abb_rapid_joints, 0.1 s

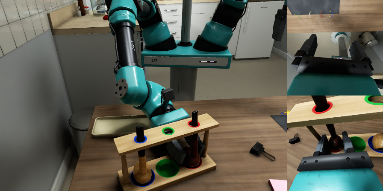R joints -3 72 58 112 26 34, 890 13 841, 77 58 -26, 60 -80 1, 40. L joints -7 30 94 -23 60 19, 641 282 1039, 0 0 -100, 0 -100 0, 94. Camera 1247 -14 1181, -86 -17 -49, -17 98 -4
T_ROB_R: MoveAbsJ [-3.1,72.1,57.5,112.2,26.1,34.1], vmax, fine, tool0;
T_ROB_R: g_MoveTo 40.2;
T_ROB_L: MoveAbsJ [-6.7,30.5,93.8,-23.1,60.2,19.0], vmax, fine, tool0;
T_ROB_L: g_MoveTo 94.0;

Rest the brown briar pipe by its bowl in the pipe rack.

T_ROB_R: MoveAbsJ [-2.7,70.8,60.2,114.0,27.0,31.7], vmax, fine, tool0;
T_ROB_R: g_MoveTo 51.2;
